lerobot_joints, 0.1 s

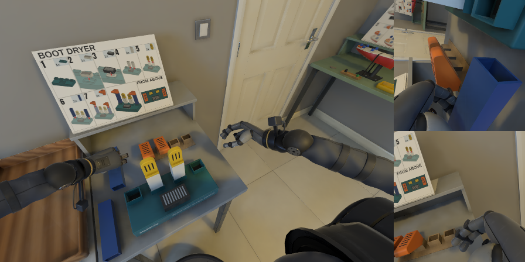R joints -28 71 8 129 58 -23 74, 452 -249 191, 22 78 -58, 96 -28 0, 28, tips 15 25 125, 24 68 126, 6 68 125, -10 40 66, -22 39 60. L joints 71 53 -100 104 42 -20 -19, 575 167 75, 64 9 -76, -11 99 2, 39, tips 18 -17 126, 21 -72 125, 4 -71 125, -10 -40 66, -22 -39 60. Torso joints 728. Base. Camera 126 -26 640, 65 -23 -73, -33 -94 0
{"right_j1.pos": -27.7, "right_j2.pos": 71.4, "right_j3.pos": 8.2, "right_j4.pos": 128.8, "right_j5.pos": 57.6, "right_j6.pos": -22.8, "right_j7.pos": 74.5, "right_grip.pos": 29, "right_thumb_x.pos": 14.9, "right_thumb_y.pos": 25.3, "right_thumb_z.pos": 124.6, "right_index_x.pos": 23.5, "right_index_y.pos": 68.2, "right_index_z.pos": 125.9, "right_middle_x.pos": 5.9, "right_middle_y.pos": 67.9, "right_middle_z.pos": 125.4, "right_ring_x.pos": -10.1, "right_ring_y.pos": 40.2, "right_ring_z.pos": 66.4, "right_little_x.pos": -21.6, "right_little_y.pos": 39.3, "right_little_z.pos": 60.1, "left_j1.pos": 71.1, "left_j2.pos": 53.3, "left_j3.pos": -100.3, "left_j4.pos": 103.9, "left_j5.pos": 41.9, "left_j6.pos": -20.4, "left_j7.pos": -19.2, "left_grip.pos": 41, "left_thumb_x.pos": 17.9, "left_thumb_y.pos": -17.3, "left_thumb_z.pos": 126.2, "left_index_x.pos": 21.1, "left_index_y.pos": -71.5, "left_index_z.pos": 125.1, "left_middle_x.pos": 4.3, "left_middle_y.pos": -71.0, "left_middle_z.pos": 124.9, "left_ring_x.pos": -9.9, "left_ring_y.pos": -40.1, "left_ring_z.pos": 66.3, "left_little_x.pos": -21.6, "left_little_y.pos": -39.2, "left_little_z.pos": 60.1, "t1.pos": 727.8, "forward.pos": 0.0, "left.pos": 0.0, "turn_left.pos": 0.0}

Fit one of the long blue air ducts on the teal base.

{"right_j1.pos": -27.6, "right_j2.pos": 71.5, "right_j3.pos": 8.1, "right_j4.pos": 128.7, "right_j5.pos": 57.6, "right_j6.pos": -22.8, "right_j7.pos": 74.5, "right_grip.pos": 29, "right_thumb_x.pos": 14.8, "right_thumb_y.pos": 25.5, "right_thumb_z.pos": 124.6, "right_index_x.pos": 22.9, "right_index_y.pos": 67.8, "right_index_z.pos": 125.9, "right_middle_x.pos": 6.1, "right_middle_y.pos": 67.3, "right_middle_z.pos": 125.4, "right_ring_x.pos": -10.2, "right_ring_y.pos": 40.2, "right_ring_z.pos": 66.5, "right_little_x.pos": -20.9, "right_little_y.pos": 39.4, "right_little_z.pos": 59.3, "left_j1.pos": 84.2, "left_j2.pos": 53.8, "left_j3.pos": -110.2, "left_j4.pos": 110.2, "left_j5.pos": 54.2, "left_j6.pos": -26.6, "left_j7.pos": -31.5, "left_grip.pos": 25, "left_thumb_x.pos": 17.6, "left_thumb_y.pos": -32.8, "left_thumb_z.pos": 124.0, "left_index_x.pos": 20.4, "left_index_y.pos": -62.8, "left_index_z.pos": 123.2, "left_middle_x.pos": 4.6, "left_middle_y.pos": -62.9, "left_middle_z.pos": 122.4, "left_ring_x.pos": -9.9, "left_ring_y.pos": -40.1, "left_ring_z.pos": 66.4, "left_little_x.pos": -21.4, "left_little_y.pos": -39.3, "left_little_z.pos": 60.2, "t1.pos": 727.8, "forward.pos": 0.0, "left.pos": 0.0, "turn_left.pos": 0.0}
